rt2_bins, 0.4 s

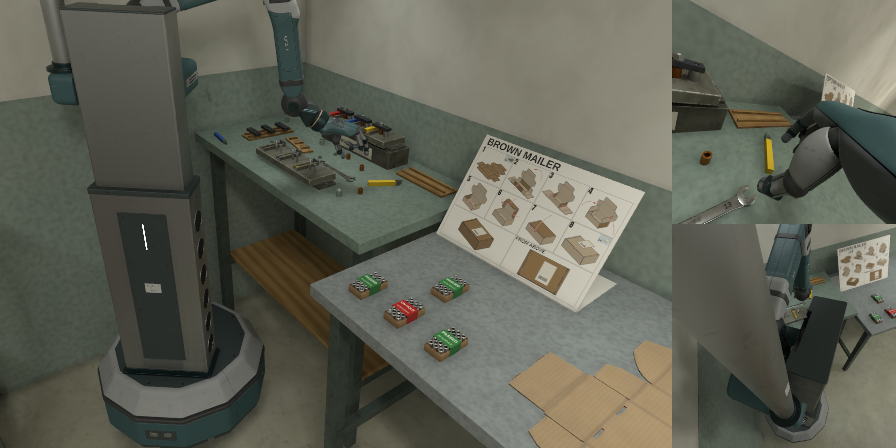R 105 -564 945, 20 -34 -92, -22 -93 29, 38, tips 16 10 125, 15 83 126, 6 43 74. Base. Camera -1365 -533 1536, 87 1 -50, 3 -100 4

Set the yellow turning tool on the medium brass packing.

0 122 95 122 136 85 93 155 128 128 128 128 128 128 128 128 128 128 128 128
